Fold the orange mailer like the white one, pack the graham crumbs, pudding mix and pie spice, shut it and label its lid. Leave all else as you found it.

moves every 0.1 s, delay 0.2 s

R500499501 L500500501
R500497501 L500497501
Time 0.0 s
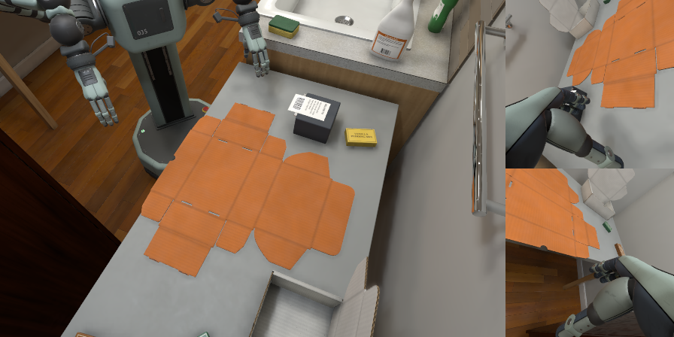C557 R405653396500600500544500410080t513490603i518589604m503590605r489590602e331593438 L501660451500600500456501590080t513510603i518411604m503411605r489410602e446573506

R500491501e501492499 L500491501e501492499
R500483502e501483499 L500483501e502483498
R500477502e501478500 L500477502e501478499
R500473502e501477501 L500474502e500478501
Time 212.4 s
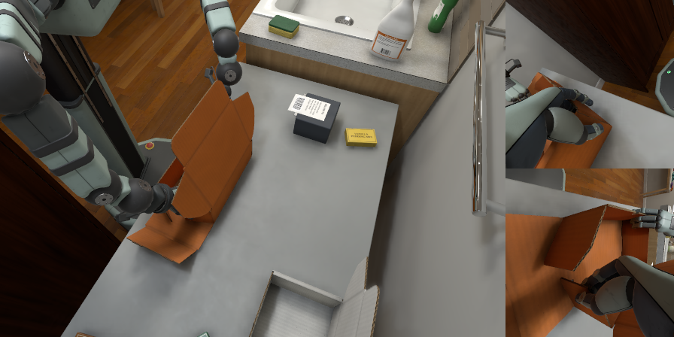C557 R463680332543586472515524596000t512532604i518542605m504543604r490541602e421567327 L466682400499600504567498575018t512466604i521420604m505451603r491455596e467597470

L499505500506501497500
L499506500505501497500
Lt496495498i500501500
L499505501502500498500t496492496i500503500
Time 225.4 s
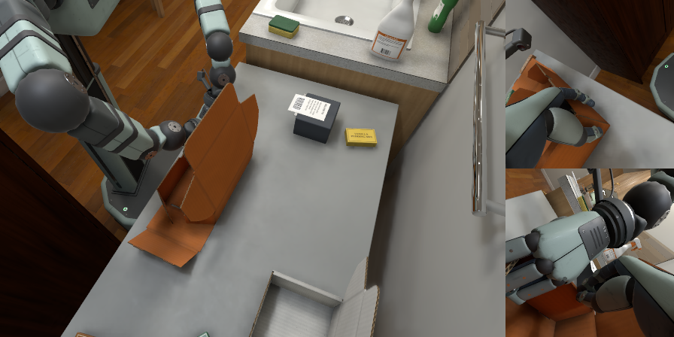C557 R485669388546588514554460573000t512535604i518543605m504540605r489538602e429581331 L466683399503599515557486581018t509469605i523424604m503452597r490456594e465598465

R496513498 L501506499502499499500
L501506500502499499500
Lm500502499
R497513499
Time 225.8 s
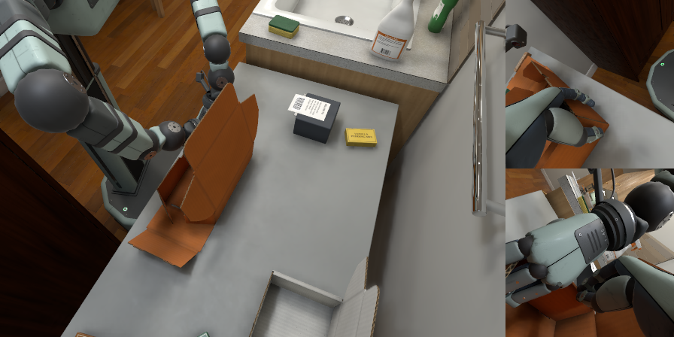C557 R485669388546588514554459573000t513535604i518543606m504541605r489538602e429581331 L466684399505598519557482580019t509470605i523424604m503453597r490457593e463597462

hold
R497512499
R497504498t500499500i500501500m500504501r499505500 L500503501
R496495497498499502500t500491500i500508500m500510501r499511500 L500501501
R494488493499498501500t500487500i500511500m500513500r499517500
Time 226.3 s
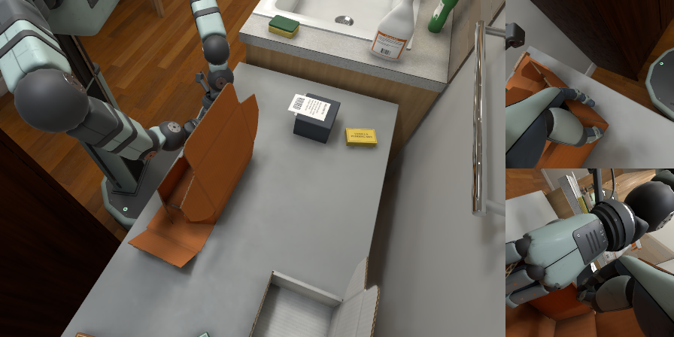C557 R485669387545588513555461574000t513535604i518545606m504541605r489539602e428580331 L466684398505598519557482580019t509470605i523424604m503453596r490457593e463597462

R491483487t500488501i500512500m500513500r500512500
R483486477r501508500e471487485
R477491467499499500500t500497500r501505500e462490483
R477495463496497501500
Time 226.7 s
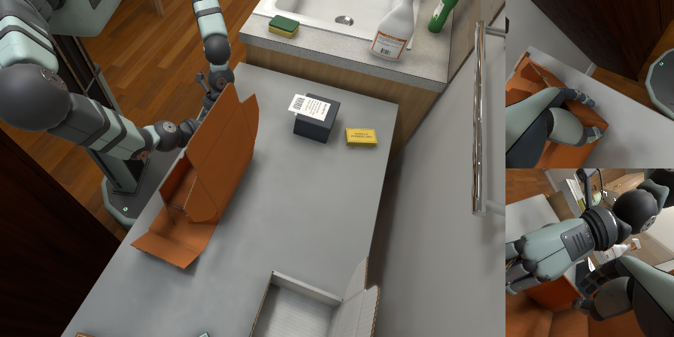C557 R479663378544589513554462575022t513522605i518557606m503557606r489555602e420575326 L466684398505598519557482580018t509469605i523424604m503453597r490457593e463597463

R479497465493495501500
R483499468489491502500
R485500469485488503500
R486501469484488503500
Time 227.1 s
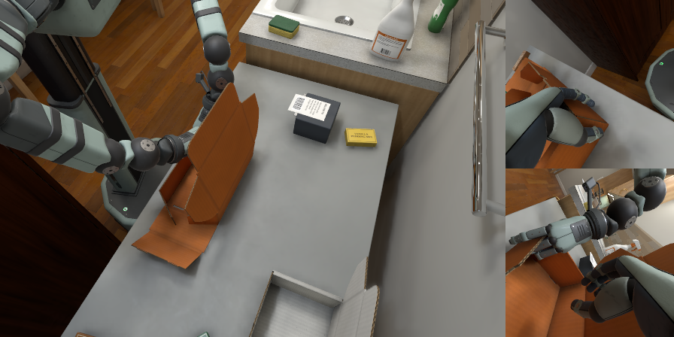C557 R471663362541591506546474585023t513522604i518558606m503557606r489558602e408568322 L466684398505598519557481580018t509469605i523424604m503453596r490457593e464597463

R485501468484488503500
R485501468484488503500
R485501468483488503500
R485501469483488503500
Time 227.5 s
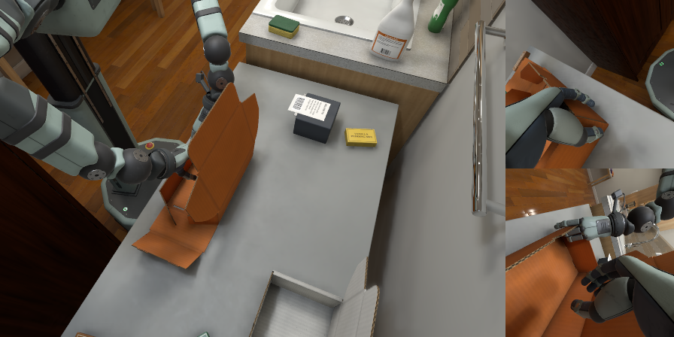C557 R465663349538592493531495595023t513522604i518558606m503557606r489558602e410558325 L466684398505598519557481580018t509469605i523424604m503453596r490457593e464597463

R486502470484488503500
R490506472486489503500
R495512476489491503500
R504522483e511520497
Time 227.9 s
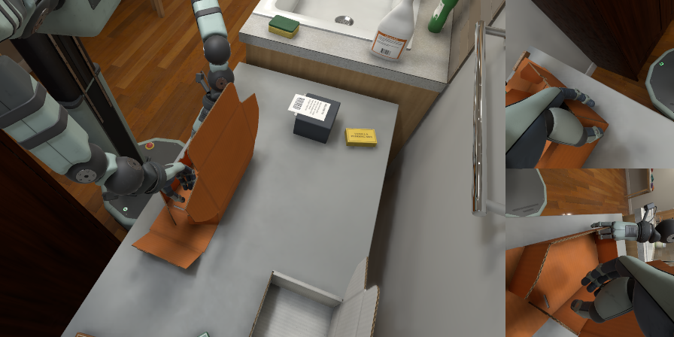C557 R460665335537590477514519597023t513522604i518558606m503557606r489558602e415552329 L466684398505598519557482580018t509469605i523424604m503453596r490457593e464597463

R512529491498499500500e510531494
R511528495e510531496
R507523497e509524499
R503513500e505516499
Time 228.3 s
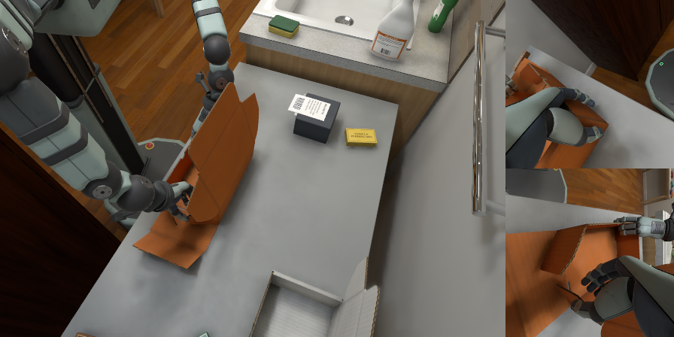C557 R464677328537589474509524597023t513521604i518558606m503557606r489558602e420562328 L466684398505598519557481580018t509469605i523424604m503453596r490457593e464597463

Re501507499
hold
R500498501
hold
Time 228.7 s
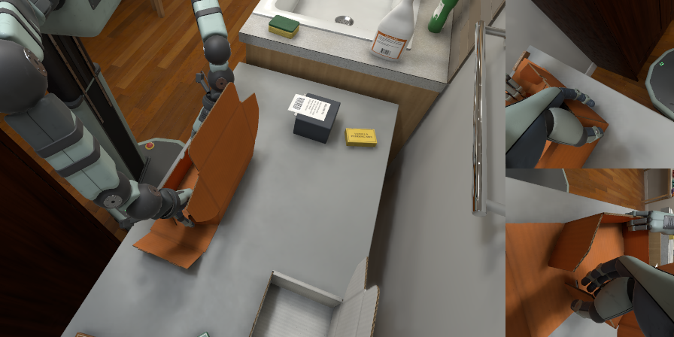C557 R464680328537589474509524597023t513521604i518558606m503557606r489558602e421566328 L466684398505598519557481580018t509469605i523424604m503453596r490457593e464597463

hold
hold
hold
R500498501
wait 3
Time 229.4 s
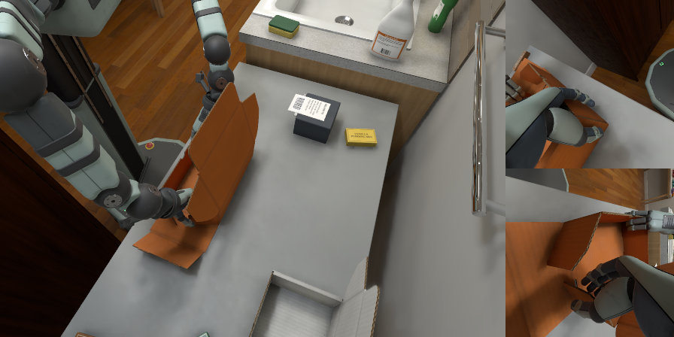C557 R465679328537589474509524597023t513521604i518558606m503557606r489558602e421566328 L466684398505598519557481580018t509469605i523424604m503453596r490457593e464597463

Rt500504500i500494499m500496499r500496500
Rt500505500i500493499m500494499r500495500
Rt500505500i500493500m500495500r500495500
Rt500504500i500495500m500496500r500495500
Rt500504500i500495500m500496500r500495500
Rt500504500i500494500m500495500r500495500
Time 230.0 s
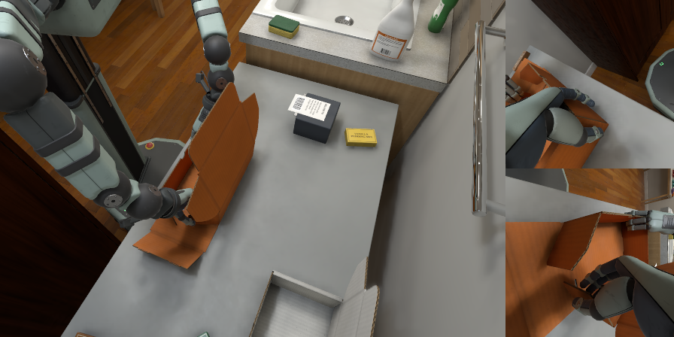C557 R465679328537589474509524597013t513526604i518551606m503552605r489553602e421566328 L466684398505598519557481580018t509469605i523424604m503453596r490457593e464597463

Rt500504500i500495500m500495500r500495500
Rt500504500i500494500m500495500r500495500
Rt500504500m500495500r500494500
Rt500505498i499496498m500499499r500494500
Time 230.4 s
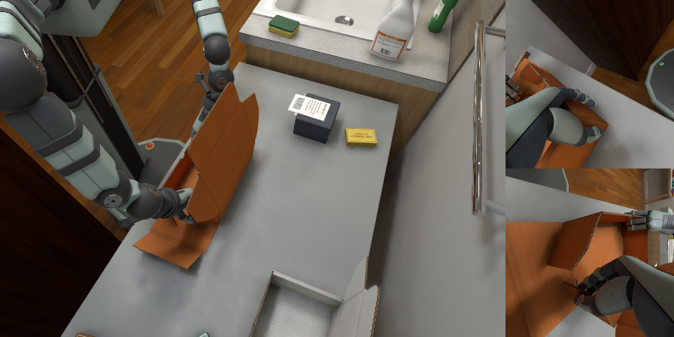C557 R465679328537589474509524597003t513530605i518545606m503547605r489547602e421566328 L466684398505598519557481580018t509469605i523424604m503453596r490457593e464597463

Rt502517493i498490496m500497498
Rt503527486i498485492m500494496r501495498
Rt504529484i499483491m500493496r502493497
Rt504528485i499482491m501493496
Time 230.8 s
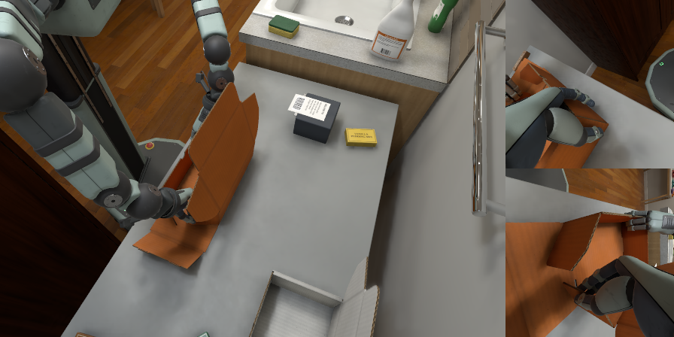C557 R465679329537589474509524597000t513532604i517544606m503545605r489543603e421566328 L466684398505598519557482580018t509469605i523424604m503453596r490457593e464597463

hold
hold
hold
hold
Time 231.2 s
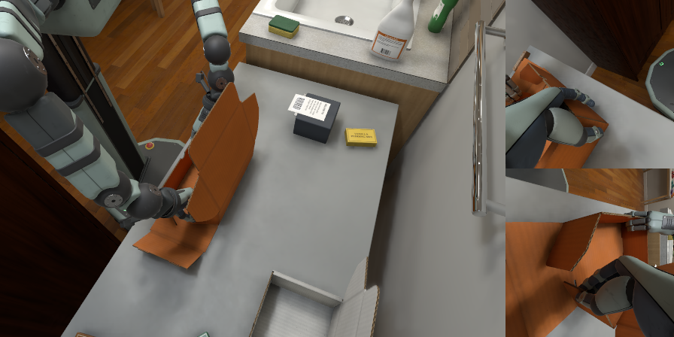C557 R465679329537589475509524597000t513533604i517543605m504544604r490543603e421566328 L466684398505598519557482580018t509469605i523424604m503453596r490457593e464597463

R499500500
R498502500498501498500
R497502500498501497500
R497503500498501497500
R497504501498500497500
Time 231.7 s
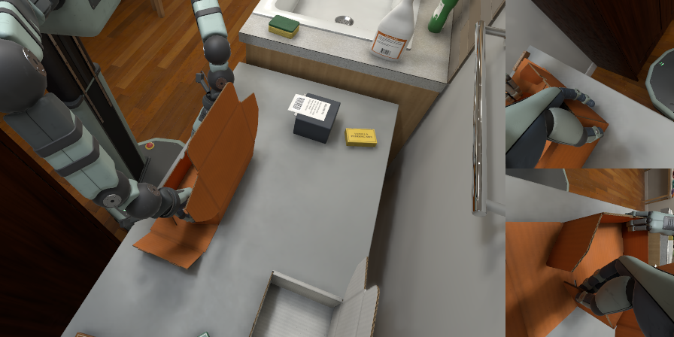C557 R464680329539588474510525596000t513533604i517543605m504544604r490543603e421566328 L466684398505598519557482580018t509469605i523424604m503453596r490457593e464597463

R497504500498500497500
R497504500498501497500
R498504500498501497500
R498503500498501498500m500494498r501493496
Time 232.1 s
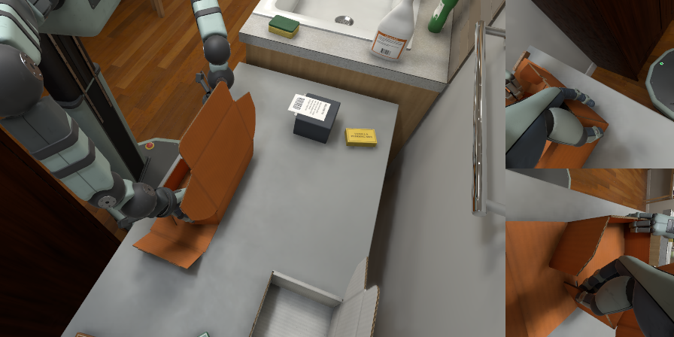C557 R464681329544586472510526596000t513533604i517543605m504544604r490543603e419567327 L466684398505598519557481580018t509469605i523424604m503453596r490457593e463597463

hold
hold
L499503502
L499505502
L499507502
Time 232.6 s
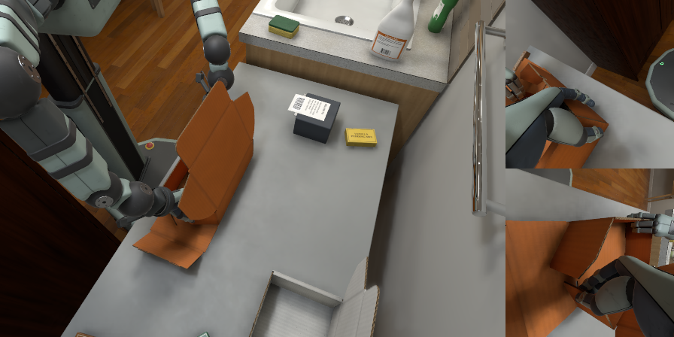C557 R463681329545584471511527596000t513533604i517543605m504544605r490542602e419568327 L466684398505598519557482580018t509469605i523424604m503453596r490457593e463597462

L499508502
L499508502
L499508502
hold
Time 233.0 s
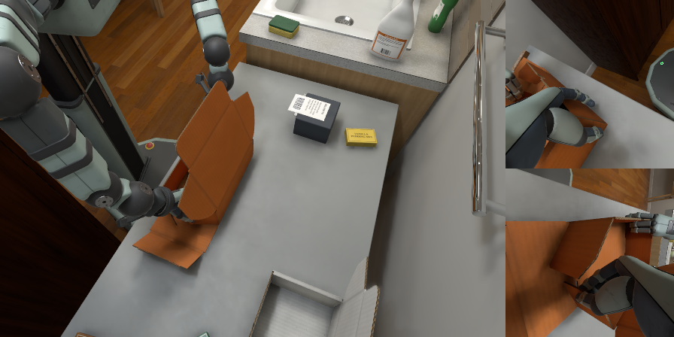C557 R463681329545584471511527596000t513533604i517543605m504544605r490542602e419568327 L466686398505598519557482580018t509470605i523424604m503453596r490457593e463598462

hold
L500504502497500502500
L500504502493500504500t500493498m500501500r500502499
L500503503491499504500
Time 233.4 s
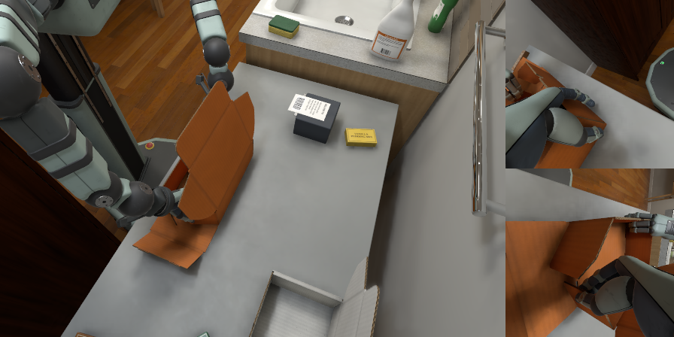C557 R463681329545584471511527596000t513533604i517543605m504544605r490542602e419568327 L466686398503599515558486581018t509470605i523424604m503453596r490457593e463599463

L500502502491499504500
L500501502491499504500
L500500502491500504500
L500500502491500504500
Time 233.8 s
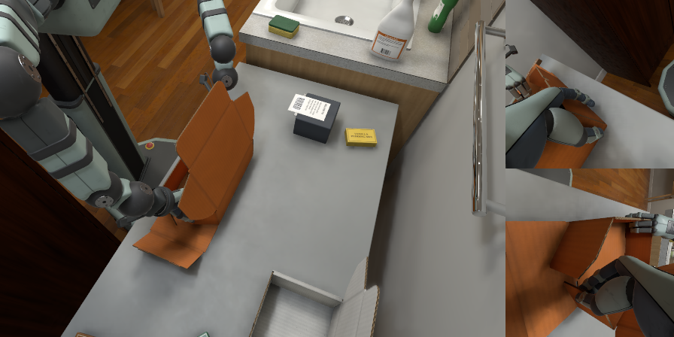C557 R464681329545584471511527596000t513533604i517543605m504543605r490542602e419568327 L466686398499600503557498582019t509470605i523424604m503453597r489457593e466602471

L500500502491499504500
L500502501494499503500
Rt503527486m500495497r501494497 L499504501
L499505501
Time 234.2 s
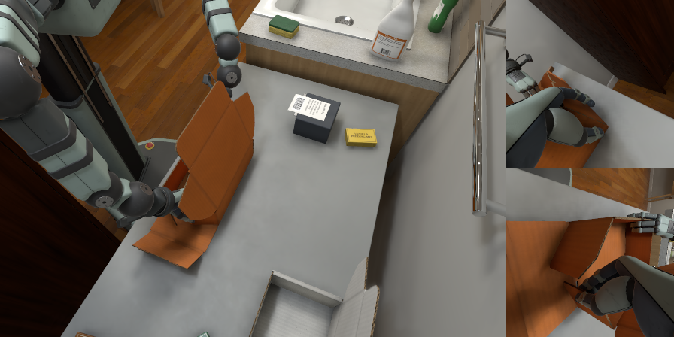C557 R464681329545584471511527596000t513533604i517543605m504543605r490542602e419568327 L466686398494599492557510581019t509470605i523424604m503452597r489456594e467605476

L499507500t500495499r500502499
L499508501500500500500
L499508501
hold
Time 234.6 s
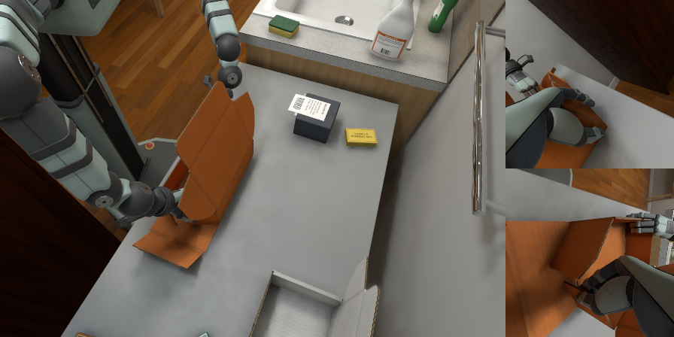C557 R463681329545584471511527596000t513533604i517543605m504544604r490542602e419568327 L466687398494599491557511581020t509471605i523424604m503453597r489456593e467605476

L500507502
hold
hold
L500507502
L500508502
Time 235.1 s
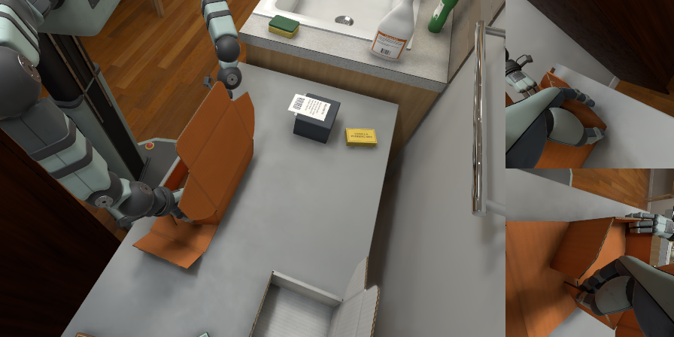C557 R463681329545584471511527596000t513533604i517543605m504544604r490542602e419568327 L466687398494599492558510581021t509472606i523424604m503453596r489457593e466605475

L500509502
L500510503t500495499
L500511503
L500511503r500501499
R499502499 Lm500501500
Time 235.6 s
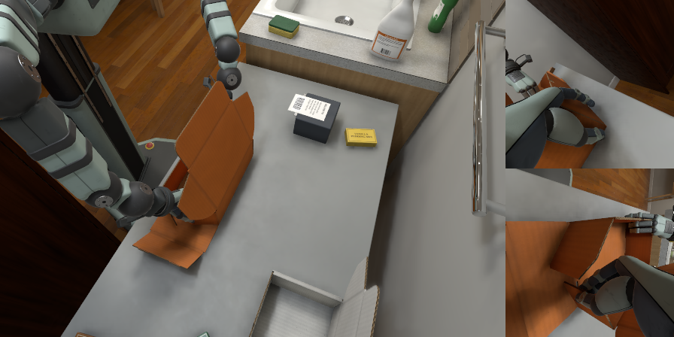C557 R463681329545584471511527596000t513533604i517543605m504544604r490542602e419568327 L465688398494599491558510581021t510473606i523424604m503453596r489457593e466605475

Lr500502499
Lt500495499
Rm500496498
hold
L500511504501499502500
L499511504502499504500
L498510504503500505500
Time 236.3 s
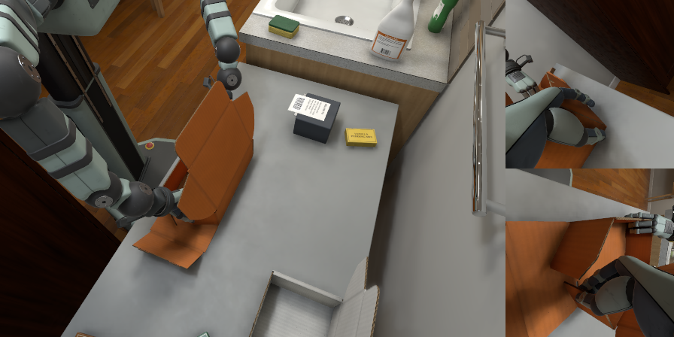C557 R463681329545584471511527596000t513533604i517543605m503544604r490542602e419568327 L465688398494599491558511581022t510474606i523424604m503454596r489458592e466606475

L498510504503500505500
L498510504502499505500
L497509504502499505500
hold
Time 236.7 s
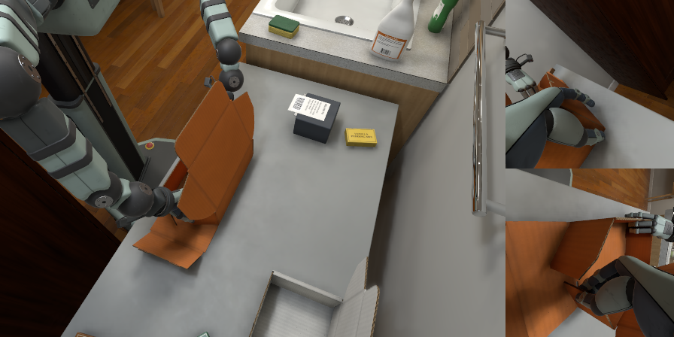C557 R463681329545584471511527596000t513533604i517543605m503544604r490542602e419568327 L465688398487599493557513581023t508475606i523424604m503454596r489458592e465606472

hold
L499505503
L499501502r501502499
L500498501501500502500
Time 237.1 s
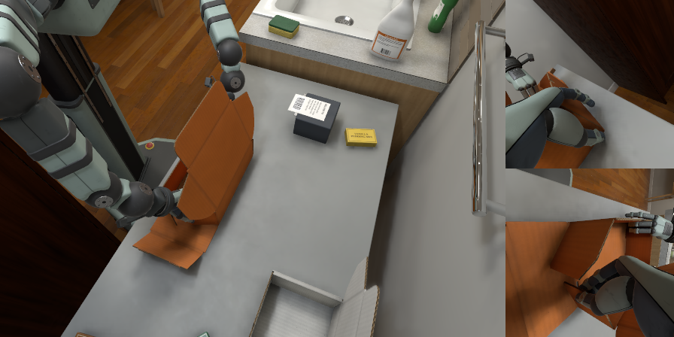C557 R463681329545584471511527596000t513533604i517543605m503544604r490542602e419568327 L464688398486599495556513582023t508475606i523424604m503454596r489458592e465606472

L500494501t501494499
L500494501497500503500
L499496502494500504500
L499497502492500504500
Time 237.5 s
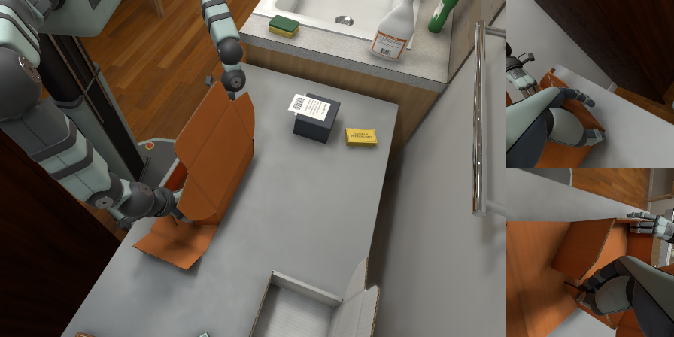C557 R463681329545584471511527596000t513533604i517543605m503544604r490542602e419568326 L465686398484598493556515581024t508476606i523424604m503455596r489459592e466605472

L499498503492500504500
L500498503492500503500t500493499
L500498502492500503500t500494499
L499501502
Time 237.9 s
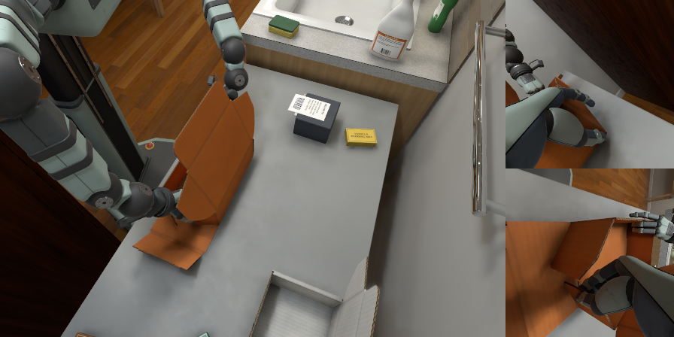C557 R463681329545584471511527596000t513533604i517543605m503544604r490542602e419568326 L465686398479596483555526579024t508476606i523424604m503454597r489458593e466607476

L499503502
L499504501t500494499
L499505501
Rt503527486m500497499r501494496 L499506501
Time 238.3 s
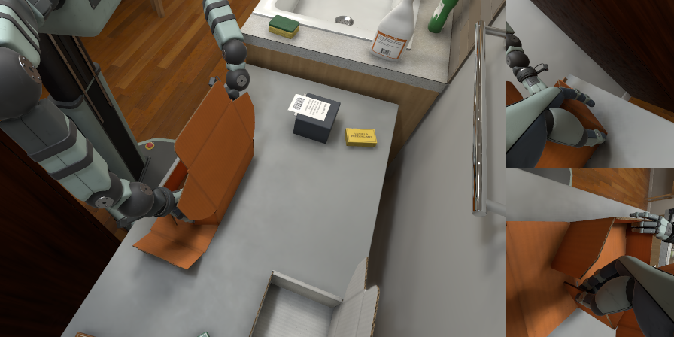C557 R463681329545584471511527596000t513533604i517543605m503544604r490542602e419568326 L465687398478596480555529578025t508477606i523424604m503454597r489458593e465609477

L499507501500499501500
L499507502
hold
hold
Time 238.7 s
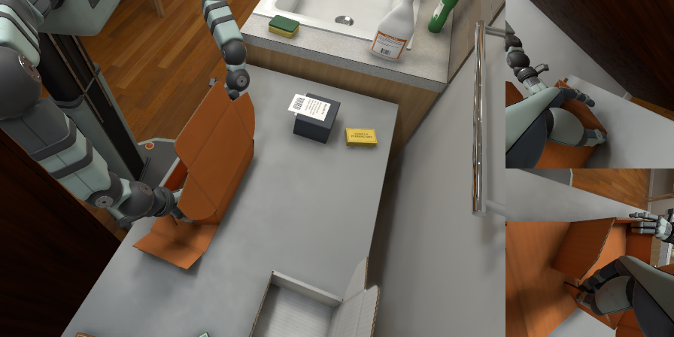C557 R463681329545584471511527596000t513533604i517543605m503544605r490542602e419568327 L465687398479595479555529578025t509477606i523424604m503454597r489458593e465609476

Rr501495497 L498509502
L498510502
L498512502
L498513502t499495499
L498513502
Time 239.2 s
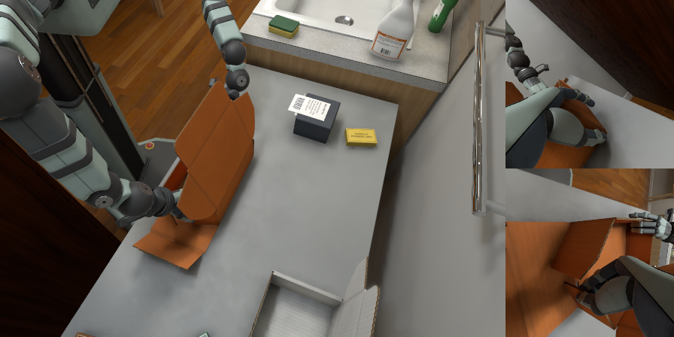C557 R463681329545584471511527596000t513533604i517543605m503544605r490542601e419568327 L465687398479595479555530578025t509477607i523424604m503454597r489458593e465610476

hold
Rr500496498
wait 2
L497512503503500504500
L497512503503500506500
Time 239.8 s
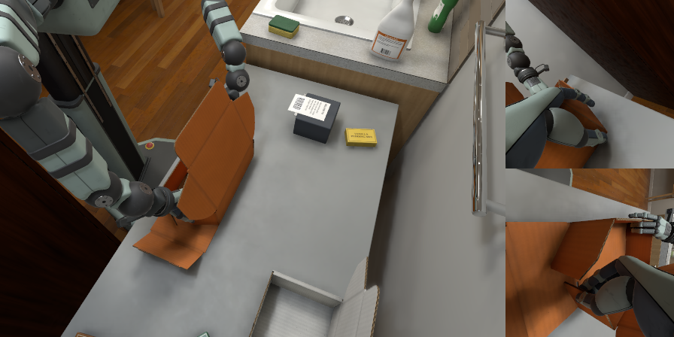C557 R463681329545584471511527596000t512533604i517543605m503544605r489542601e419568327 L465687397479595478555530578025t510477607i523424604m503454596r489459592e465610476

L496512503504499507500
L496512503504499507500e489509485
Le489509486
hold
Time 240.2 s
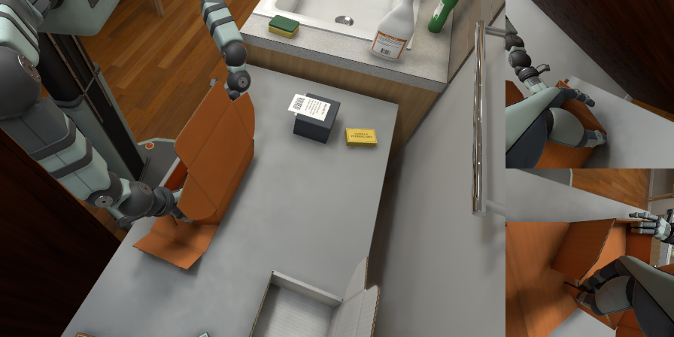C557 R463681329545584471511527596000t512533604i517543605m503544605r489542601e419568327 L465687397475595479554531578026t508478606i523424604m503455596r489459592e464610474

hold
L498509503503499503500
L499506502503499502500
L499503501502500502500
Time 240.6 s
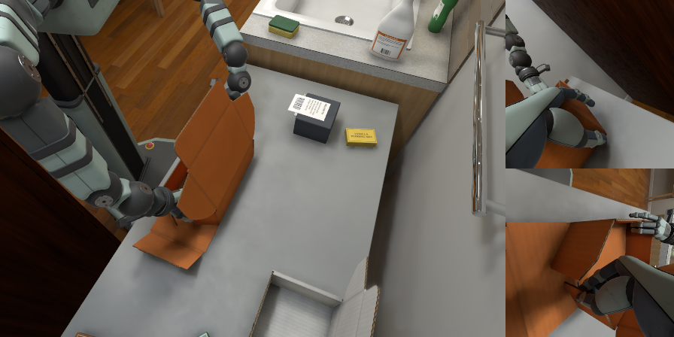C557 R463681329545584471511527596000t512533604i517543605m503544605r489542601e419568327 L465687398476595480554531578026t508478606i523424604m503455596r489459592e464610474

Ri499482491m500496498r501497498 L500501501501500501500
L501498500500500500500
L501495500500499499500
L500495500
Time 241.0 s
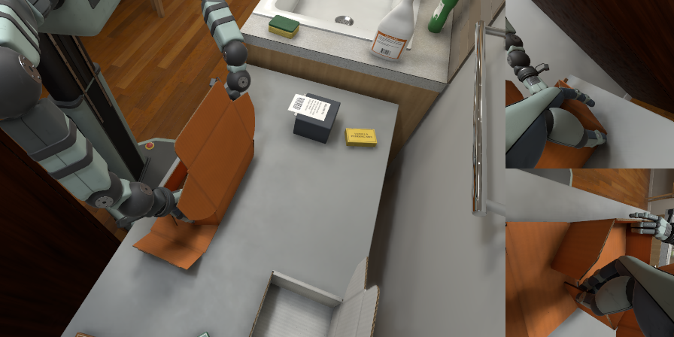C557 R463681329545584471511527596000t512533604i517543605m503544604r490543601e419568326 L465687397477595480555529578025t508477606i523424604m503455596r489458593e464610475

hold
Ri498483492m501497499r500498499
hold
Lm500497501r499497502
Ri497484492m500496498r500499499 Lm500498500r500497502
